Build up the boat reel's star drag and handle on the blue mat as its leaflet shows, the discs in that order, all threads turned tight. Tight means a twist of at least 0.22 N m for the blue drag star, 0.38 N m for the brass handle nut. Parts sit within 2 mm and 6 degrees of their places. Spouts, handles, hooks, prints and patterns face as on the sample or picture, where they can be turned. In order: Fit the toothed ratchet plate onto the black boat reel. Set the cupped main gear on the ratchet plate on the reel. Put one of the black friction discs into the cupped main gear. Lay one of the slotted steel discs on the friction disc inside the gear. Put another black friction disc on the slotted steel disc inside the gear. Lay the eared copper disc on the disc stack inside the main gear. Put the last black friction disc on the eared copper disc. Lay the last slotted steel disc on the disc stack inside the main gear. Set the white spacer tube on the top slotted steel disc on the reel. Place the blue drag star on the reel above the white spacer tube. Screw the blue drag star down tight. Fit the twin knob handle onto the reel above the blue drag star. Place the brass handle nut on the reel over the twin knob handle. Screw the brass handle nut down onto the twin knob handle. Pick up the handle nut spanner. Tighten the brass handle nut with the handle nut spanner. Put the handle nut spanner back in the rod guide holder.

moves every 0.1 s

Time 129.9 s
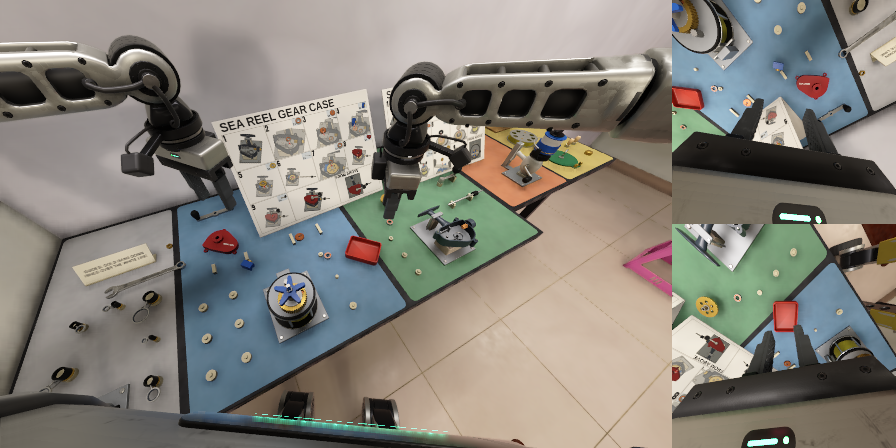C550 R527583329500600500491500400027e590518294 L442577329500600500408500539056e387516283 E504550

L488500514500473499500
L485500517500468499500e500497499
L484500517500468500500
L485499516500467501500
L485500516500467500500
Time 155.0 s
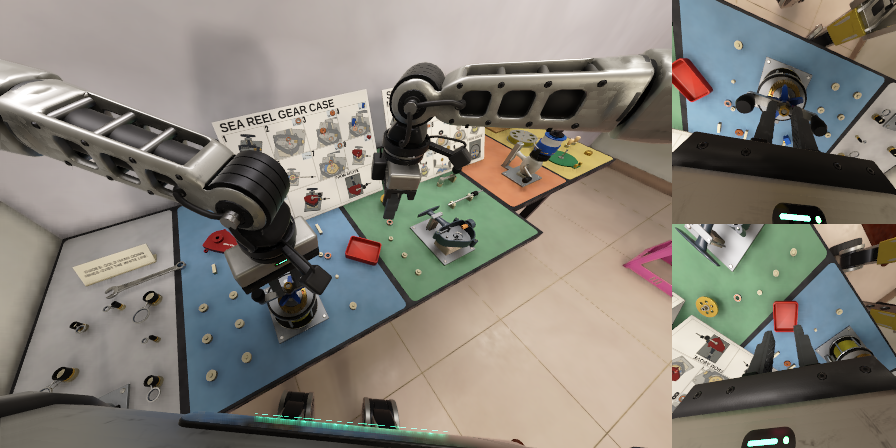C550 R527584329500600500491500400027e590518294 L480591291500600500417500444016e411517303 E504550

hold
hold
L500500500500503500500
L500500500500516500500e502496500
L500500500500530500500
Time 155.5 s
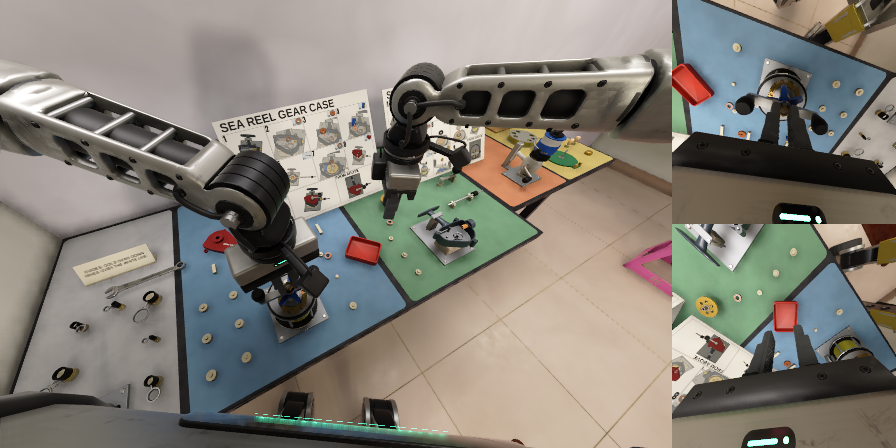C550 R527584329500600500491500400027e590518294 L480592291500600500412500453012e411516303 E504550

L500500500500541500500
L500500500500548500500
L500500500500551500500
L500500500500551500500e502497500
L500500500500551500500
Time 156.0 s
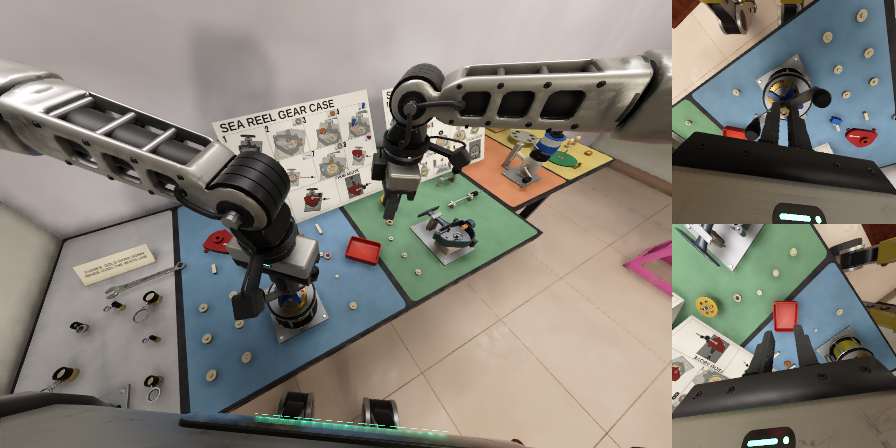C550 R527584329500600500491500400027e590518294 L480592291500600500404500529012e411516303 E504550

L500500500500552500500
L500500500500552500500
L500500500500552500500e501497500
L500500500500552500500
L500500500500551500500
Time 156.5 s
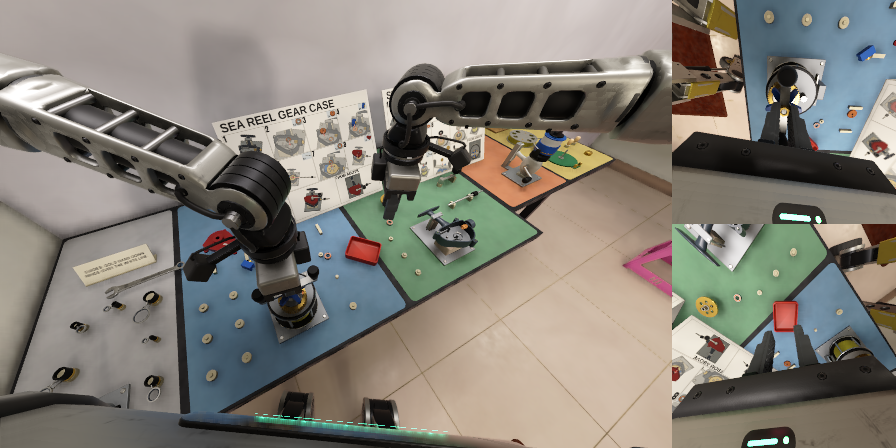C550 R527584329500600500491500400027e590518294 L480592291500600500471500596012e412515303 E504550

L500500500500551500500
L500500500500552500500e500497500
L500500500500552500500
L500500500500551500500
L500500500500552500500
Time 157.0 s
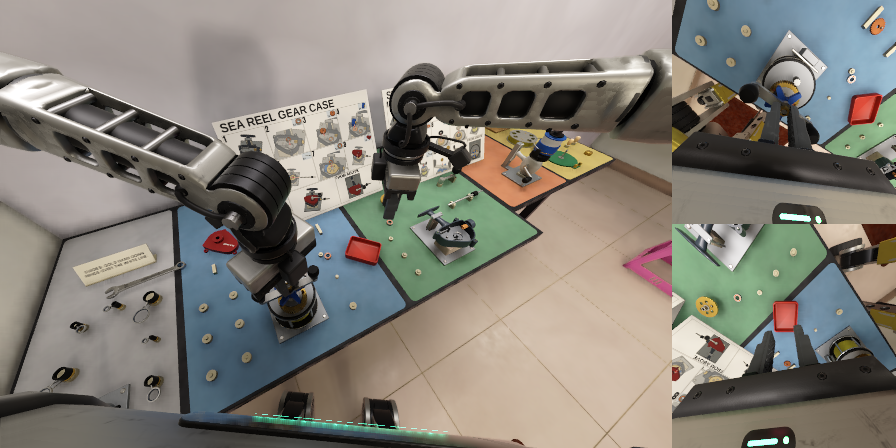C550 R527584329500600500491500400027e590518294 L480592291500600500563500578012e412515303 E504550

L500500500500552500500e500497500
L500500500500551500500
L500500500500551500500
L500500500500552500500
L500500500500552500500e501496499
